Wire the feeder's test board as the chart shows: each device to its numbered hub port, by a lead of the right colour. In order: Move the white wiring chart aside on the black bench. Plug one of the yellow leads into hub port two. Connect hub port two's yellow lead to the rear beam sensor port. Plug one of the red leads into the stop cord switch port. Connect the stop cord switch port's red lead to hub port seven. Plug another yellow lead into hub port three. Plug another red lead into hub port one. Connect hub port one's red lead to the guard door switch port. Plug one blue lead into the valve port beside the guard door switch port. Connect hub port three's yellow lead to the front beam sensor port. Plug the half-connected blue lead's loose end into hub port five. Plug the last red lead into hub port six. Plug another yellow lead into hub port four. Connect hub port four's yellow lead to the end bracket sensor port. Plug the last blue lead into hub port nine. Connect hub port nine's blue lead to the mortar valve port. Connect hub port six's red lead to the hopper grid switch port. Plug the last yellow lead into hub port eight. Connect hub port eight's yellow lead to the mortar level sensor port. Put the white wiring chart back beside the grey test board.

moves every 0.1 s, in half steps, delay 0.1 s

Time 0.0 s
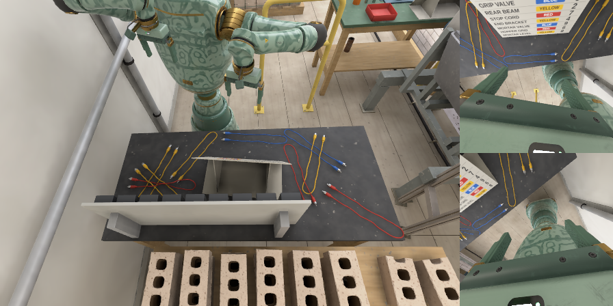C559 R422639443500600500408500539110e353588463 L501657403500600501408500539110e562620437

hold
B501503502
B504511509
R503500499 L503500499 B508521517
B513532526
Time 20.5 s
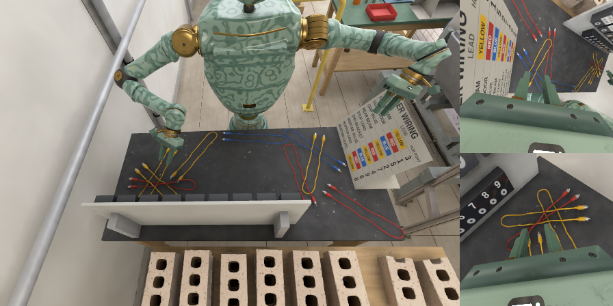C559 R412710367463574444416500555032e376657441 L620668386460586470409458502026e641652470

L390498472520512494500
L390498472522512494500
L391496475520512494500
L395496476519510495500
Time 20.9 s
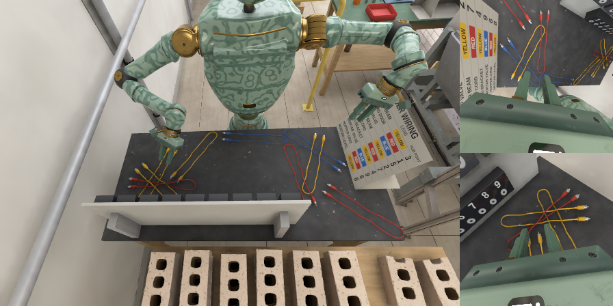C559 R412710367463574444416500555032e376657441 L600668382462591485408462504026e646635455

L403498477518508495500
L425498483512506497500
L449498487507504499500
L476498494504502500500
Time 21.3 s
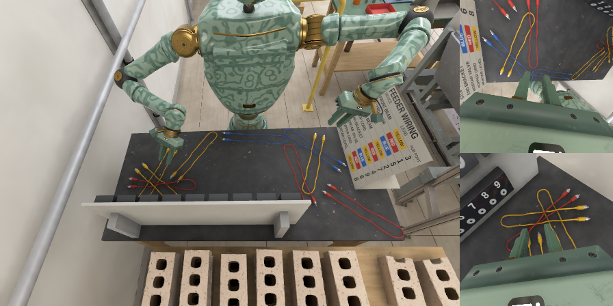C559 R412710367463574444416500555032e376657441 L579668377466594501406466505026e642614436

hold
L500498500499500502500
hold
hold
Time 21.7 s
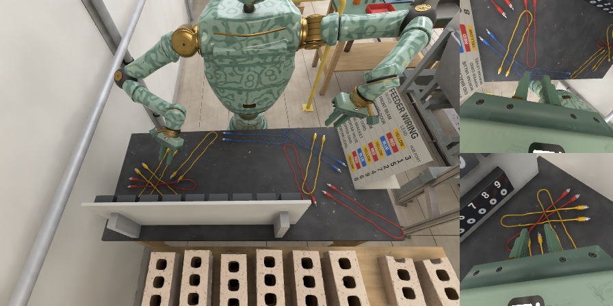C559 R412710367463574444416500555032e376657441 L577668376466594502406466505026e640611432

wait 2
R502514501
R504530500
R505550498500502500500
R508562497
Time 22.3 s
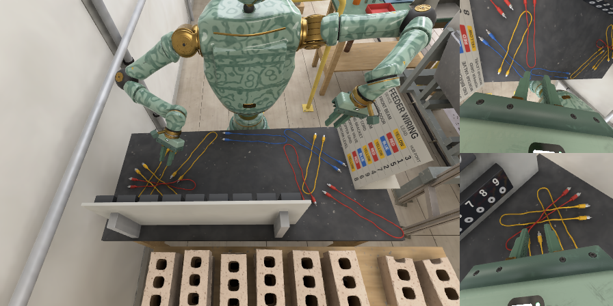C559 R413713367463574444416500555032e376659441 L577668376466594502406466505026e641611432

R507556499
R504538500
R502520501
hold
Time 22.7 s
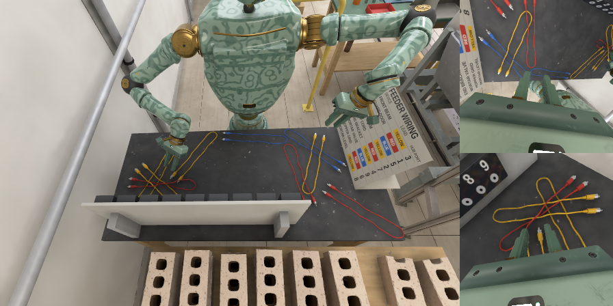C559 R414724366462574444417500556032e380666441 L577668376466594502406466505026e641611432

hold
hold
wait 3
R498516499500502500497
R497534497
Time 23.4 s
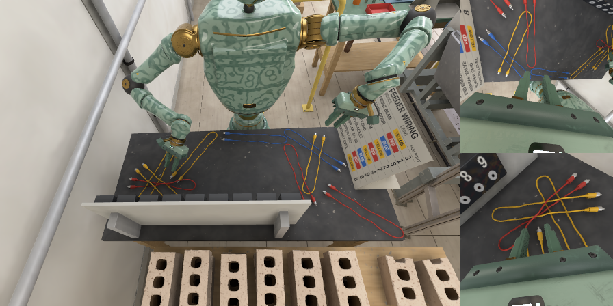C559 R414725366463574444417500556032e380666441 L577668376466594502406466505026e641611432

R497552497
R497556497
R498554499
R498542499
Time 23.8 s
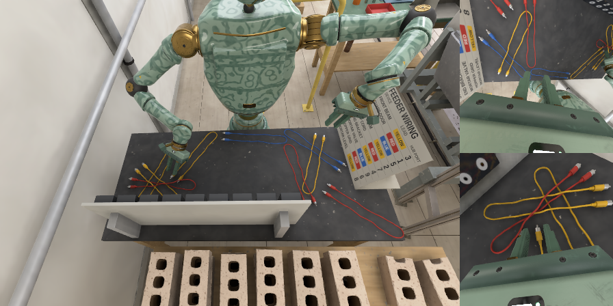C559 R414735365462574445417500556029e383671441 L577668376466594502406466505026e641611432

R500530500
R500520500
R501510503
hold
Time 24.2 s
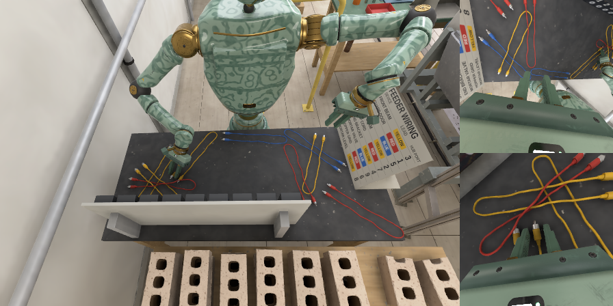C559 R413741365462574444417500556029e385674441 L577668376466594502406466505026e641611432

R501508503503502499471
hold
R498508499501500498500
hold
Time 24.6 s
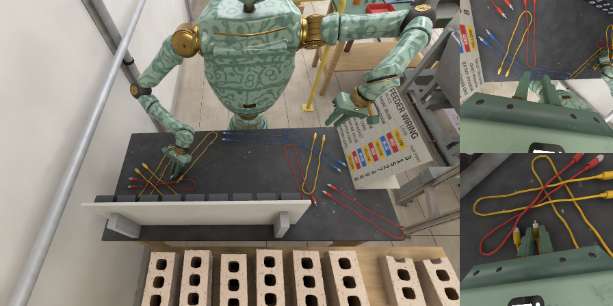C559 R414741366461574445418499557013e385674441 L578668377466594502406466505026e641611432

L498500499
hold
hold
hold
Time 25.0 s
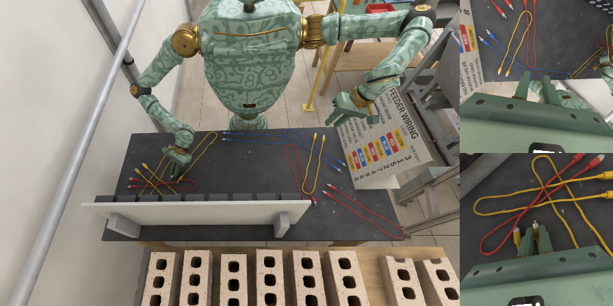C559 R414741366462574444418500557012e385674441 L578668377466594502406466505026e641611432

hold
R498506499
R498496499
R498482499
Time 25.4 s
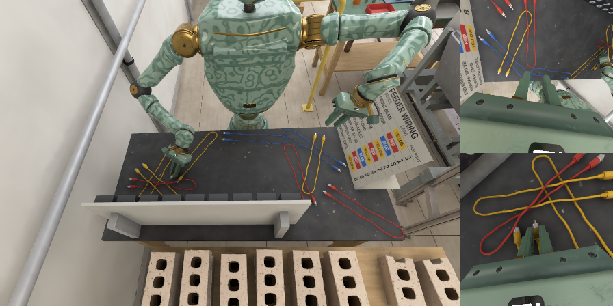C559 R414741366462574444418500557012e385674441 L578668377466594502406466505026e641611432

R503458499
R512442498500498500500
R534442491500492500500
R560454482500486500500e515512476
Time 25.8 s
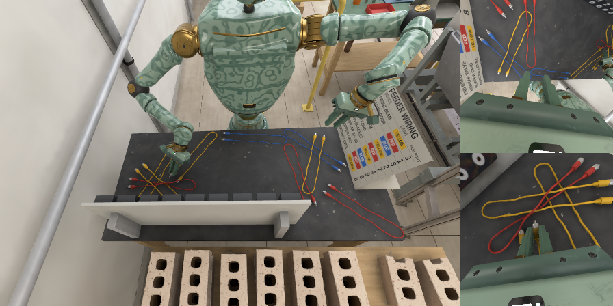C559 R414736365462574445417500556012e383671441 L577668376466594502406466505026e641611432

R589468475500482500500e533532464
R609476471500478500500e547544457
R616480470499474502500e557546455
R616480470499474502500e562542453
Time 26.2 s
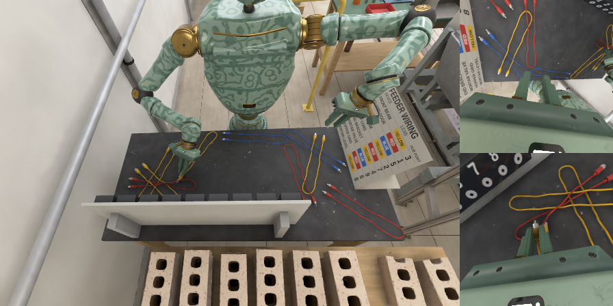C559 R431727361470574440411500545012e389677435 L577668376466594502406466505026e641611432

R616482470500474500500e565536452
R616482470501474498500e565530450
R616482470498474499500e568524449
R616480468498474499500e571518448
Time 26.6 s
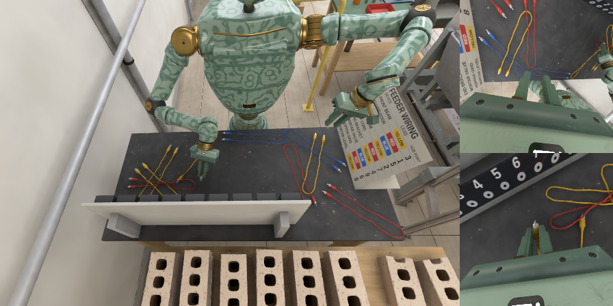C559 R456723354481574436404499528012e403685424 L577668376466594502406466505026e641611432

R614480469498474499500e571510448
R614482469501476498500e571502448
R596490465501478498500
R579500458501482498500
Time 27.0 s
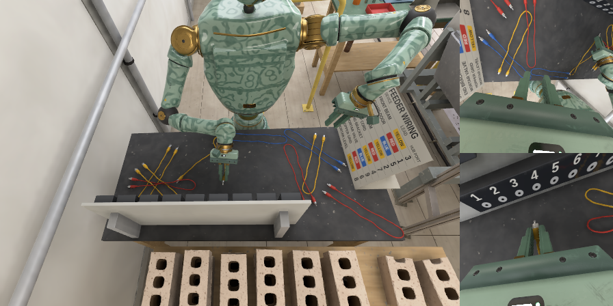C559 R480719347493574433401499510012e418688413 L577668376466594502406466505026e641611432

R547516451498488499500
R520528448
R504526456
R498518469501500498500
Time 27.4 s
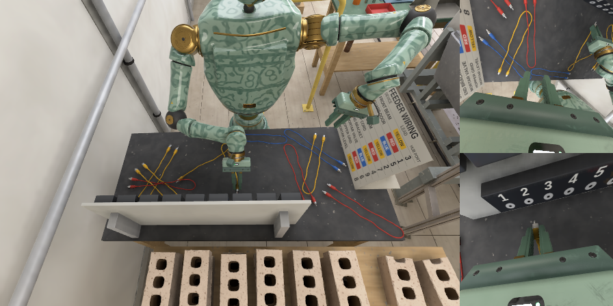C559 R492722337499573432400499501012e427686406 L577668376466594502406466505026e641611432

R496510485
hold
hold
hold
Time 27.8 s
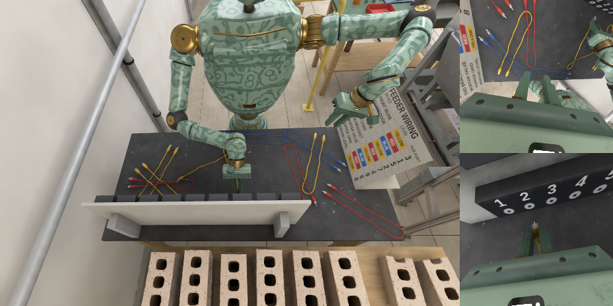C559 R492724333499574432400500501012e428685404 L577668376466594502406466505026e641611432

hold
hold
hold
hold
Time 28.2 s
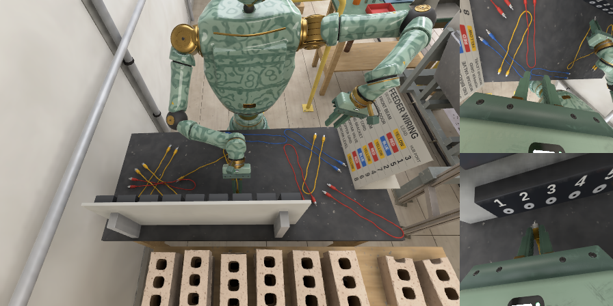C559 R492724333499574432400500501012e428685405 L577668376466594502406466505026e641611432

hold
hold
hold
hold
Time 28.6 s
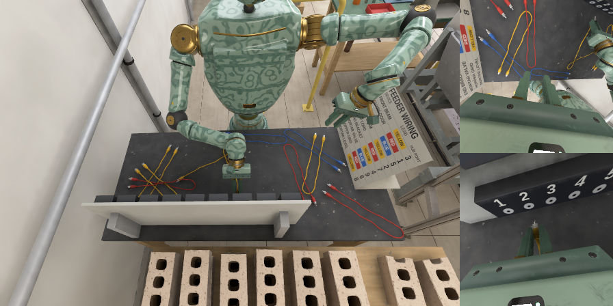C559 R492725333499574432400500501012e428685405 L577668376466594502406466505026e641611432

hold
hold
hold
hold
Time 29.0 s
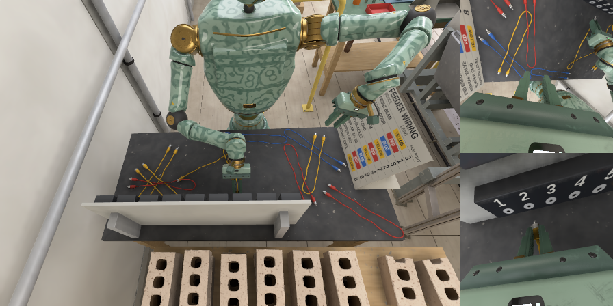C559 R491725333499574432400500501012e428685405 L577668376466594502406466505026e641611432

hold
hold
hold
hold
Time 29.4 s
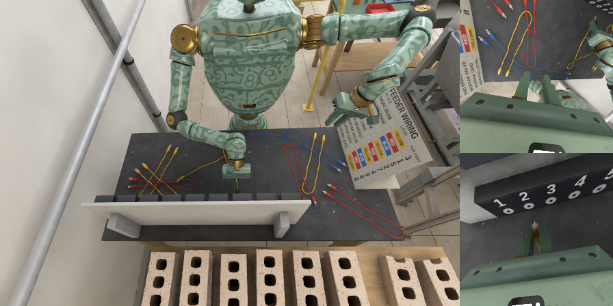C559 R491725333499574432400500501012e428685405 L577668376466594502406466505026e641611432

hold
hold
hold
hold
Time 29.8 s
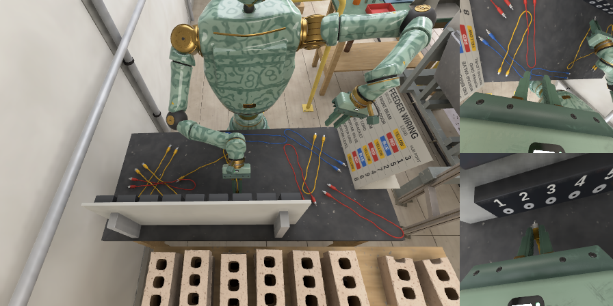C559 R491725333499574432400500501012e428685405 L577668376466594502406466505026e641611432

hold
hold
hold
hold
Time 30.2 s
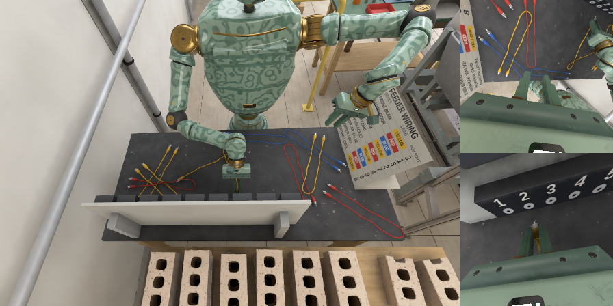C559 R491725333499574432400500501012e428685405 L577668376466594502406466505026e641611432

hold
hold
R502500494
R506500487e506490487
R507500483
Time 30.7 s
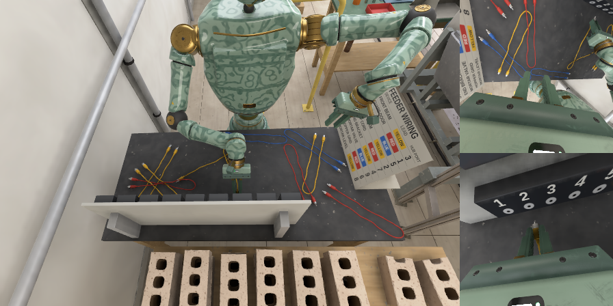C559 R492725333499574432400500501012e429685404 L577668376466594502406466505026e641611432

R507498483
R505498483
R502498481500498500500
R499498482
